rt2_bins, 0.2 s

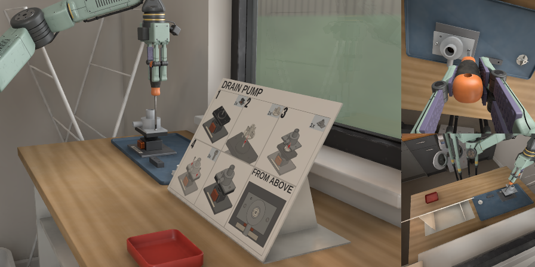R 758 -2 246, 1 0 -100, -1 -100 0, 31. Base. Camera -21 -1272 403, 58 78 -22, 80 -60 0

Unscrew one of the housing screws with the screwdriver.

0 127 128 128 127 129 217 254 128 128 128
